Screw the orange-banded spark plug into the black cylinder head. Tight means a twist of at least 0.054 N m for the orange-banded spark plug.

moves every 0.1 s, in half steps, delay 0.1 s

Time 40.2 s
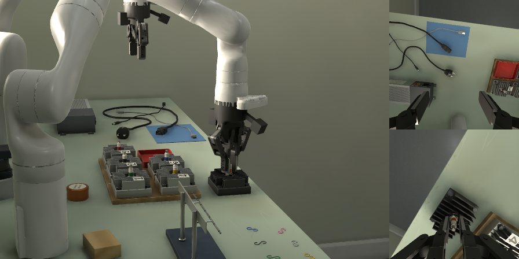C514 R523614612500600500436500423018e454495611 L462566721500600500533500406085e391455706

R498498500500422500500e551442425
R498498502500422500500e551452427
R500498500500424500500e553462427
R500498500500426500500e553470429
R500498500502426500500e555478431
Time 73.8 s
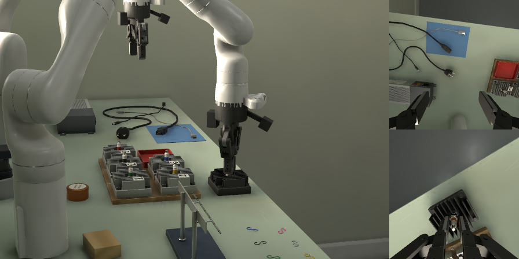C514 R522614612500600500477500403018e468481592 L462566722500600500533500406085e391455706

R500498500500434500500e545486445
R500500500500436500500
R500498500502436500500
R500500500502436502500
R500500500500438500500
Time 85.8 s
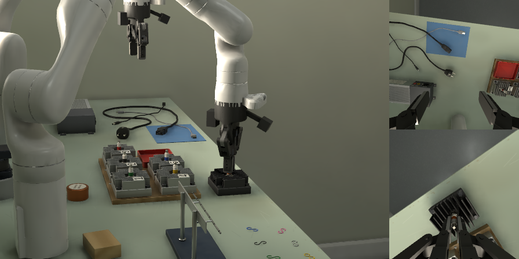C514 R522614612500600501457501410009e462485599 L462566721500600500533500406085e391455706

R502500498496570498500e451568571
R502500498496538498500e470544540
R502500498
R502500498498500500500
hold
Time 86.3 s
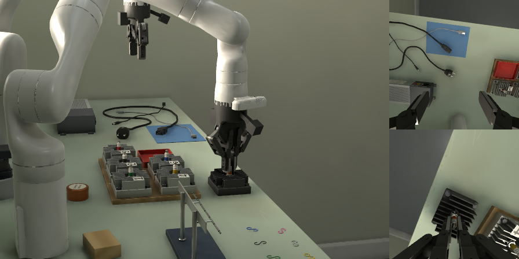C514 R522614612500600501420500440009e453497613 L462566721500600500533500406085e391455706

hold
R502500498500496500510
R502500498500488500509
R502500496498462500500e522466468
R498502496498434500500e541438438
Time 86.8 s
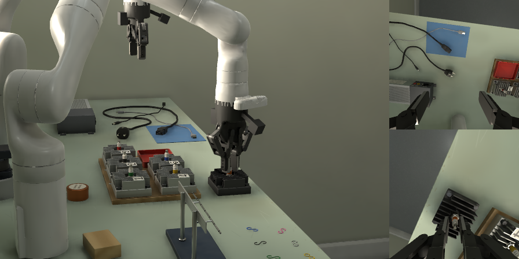C514 R523614612500600500425500434019e453497612 L462566721500600500533500406085e391455706

R500500500500422500500e551434425
R498500502500420500500e553444425
R498498502500422500500e553454425
R500496500500424500500e555464427
R500498500502424500500e553474431
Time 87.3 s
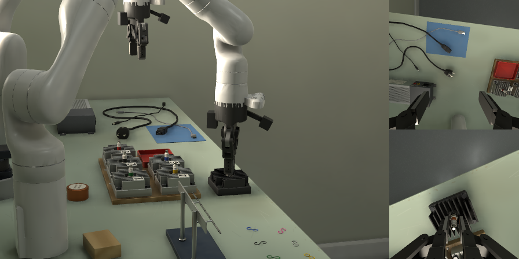C514 R522614612500600499489499401018e467482594 L462566721500600500533500406085e391455706

R500500500502426500500e555480433
R498500500500428500500e553488437
R500498500500430500500
R500498500502434500500
R500500500500438502500
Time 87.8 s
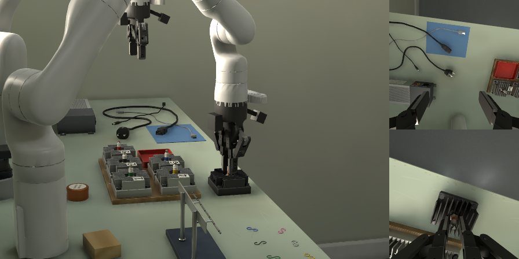C514 R523614612501600500561500421018e481477576 L462566721500600500533500406085e391455706

R500500500500438502500
R500502500500436500500
R500502498500436500500
R498500500500436502500
R500500500500438500500
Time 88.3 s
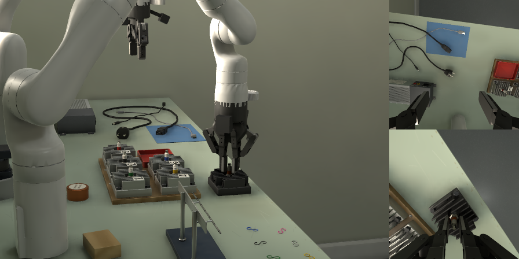C514 R523614612500600500596500471018e487478571 L462566721500600500533500406085e391455706

R500500500500438500500
R498502500500436502500
R502500500500436502500
R498502500500436500500
R500500500500438500500
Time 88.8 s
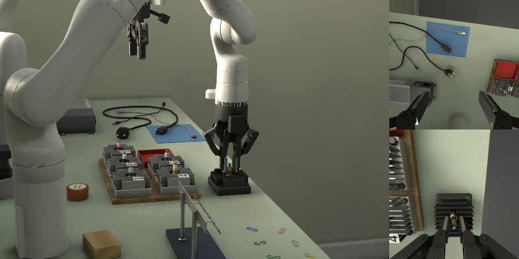C514 R523614612500600500596500527018e491479566 L462566721500600500533500406085e391455706

R500500500500438502500e536514464
R500500500500434500500e553524447
R498502498500428500500e561534441
R500500500500426502500e563542441
R502500500500426502500e565552443
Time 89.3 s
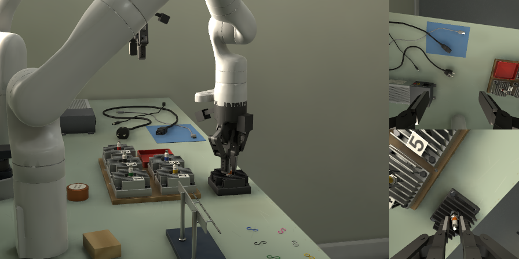C514 R522614612500600500560500580018e502484555 L462566721500600500533500406085e391455706

R500502500500426500500e567562443
R500502500500426500500e567574447
R500502500500444500482e550562463
Re522530486
R498502500500516502500e490488512
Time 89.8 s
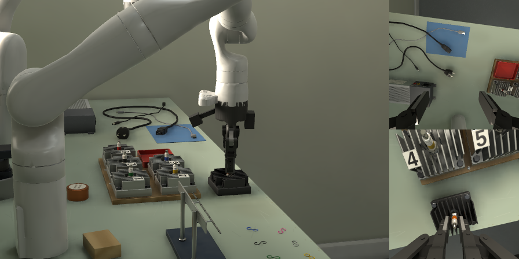C514 R523614612501600500503500600010e519501541 L462566721500600500533500406085e391455706

R498502500498554502500e458448536
R498502500498574500500e437430555
R498502500500578500500e431434559
R498502500500578500500e433444561
R498502500498576498500e433454565
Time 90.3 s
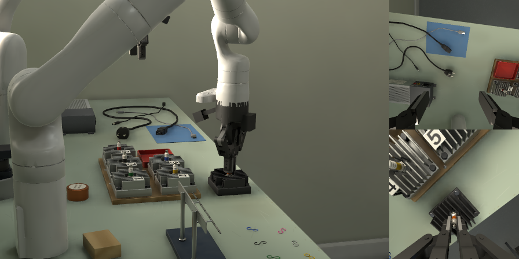C514 R523614612499600501562500578009e504485553 L462566721500600500533500406085e391455706

R498502500498572498500e435464565
R498502500498566498500e441474561
R498502500498564498500e447480557
R500502500498564498500e459488544
R500502500498564500500e472494530
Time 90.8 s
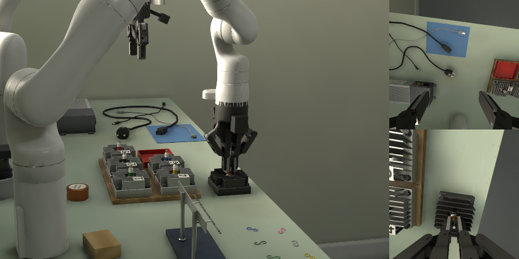C514 R523614612500600500597500524009e490478567 L462566721500600500533500406085e391455706

R500502500498564500500
R500502502498564498500
R500502502500562498500
R500502502500562500500
R500502502500564500500
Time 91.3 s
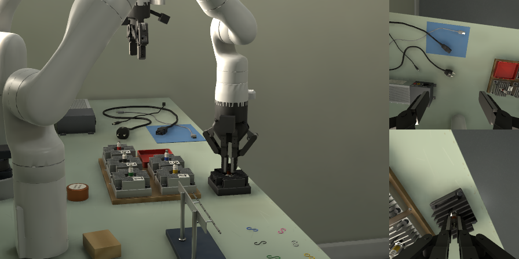C514 R522614612500600500595500469009e485478572 L462566721500600500533500406085e391455706

R500502502500564498500
R502502502500564498500
R502502500500562500500
R502502500500562500500
R502502500498564498500
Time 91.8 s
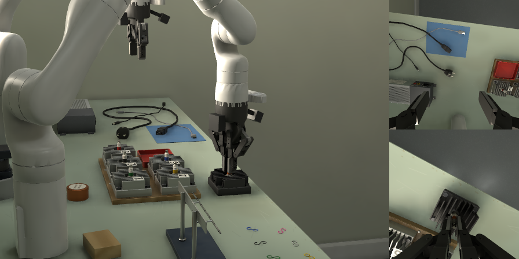C514 R522614612500600501559501419009e481477577 L462566721500600500533500406085e391455706

R502502500498564500500
R502502500500564500500
R502502500498564500500e466508540
R502502500498566500500e451516559
R502502498498572498500e445524569
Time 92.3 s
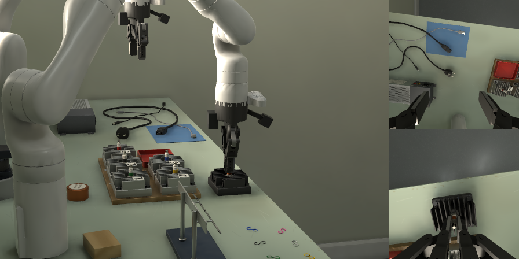C514 R522614612499600501500501400009e475479584 L462566721500600500533500406085e391455706

R502502498498576498500e441532573
R502502498498576498500e441544577
R502502498496578500500e441556581
R502502498496578500510e443568583
R502500498498556498509e457556561
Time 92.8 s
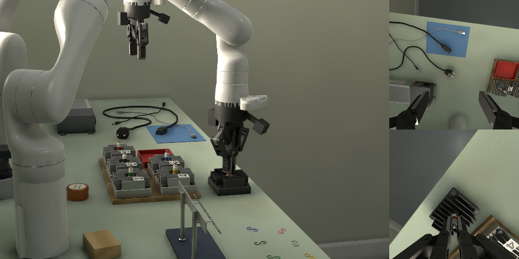C514 R522614612499600501433500426009e460488603 L462566721500600500533500406085e391455706

R502500498498520498500
R500502498496478500500e508488488
R496504498496442500500e533458454
R500500498500424500500e547442431
R498498500500418500500e553446425
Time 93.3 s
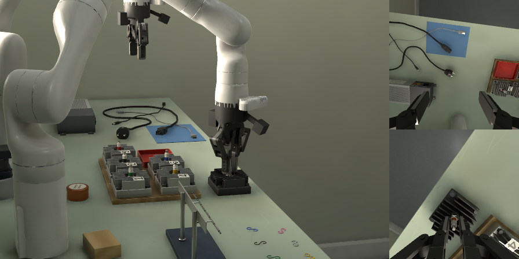C514 R523614612500600500442500419018e458490605 L462566721500600500533500406085e391455706

R500498500500418500500e555456425
R500496502500420500500e555464427
R500498500500422500500e555474431
R500498502502424500500e553482433
R500498500502424500500e555488435
